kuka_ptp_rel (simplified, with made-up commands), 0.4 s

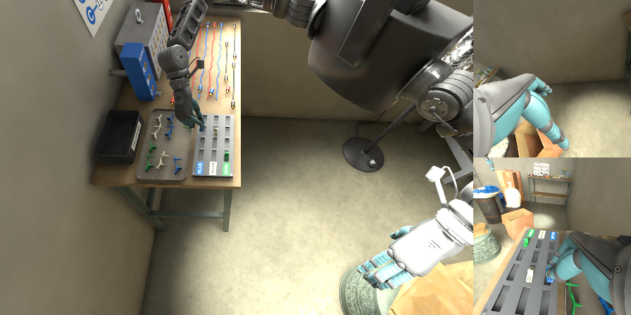R joints 94 67 -107 105 121 -46 -10, 491 -215 55, -33 32 -89, 77 64 -6, 0, tips 14 38 124, 17 50 125, 6 44 67, -10 41 60. L joints -10 71 33 132 70 -87 30, 424 394 187, 0 0 -100, -100 0 0, 96, tips 15 12 123, 21 -106 124, 4 -106 125, -13 -107 122. Torso joints 254. Camera 731 234 700, -35 -36 -87, -78 62 5

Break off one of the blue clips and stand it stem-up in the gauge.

R: PTP_REL {A1 -0.42, A2 -1.40, A3 -2.53, A4 -1.82, A5 2.98, A6 1.14, A7 -0.81}
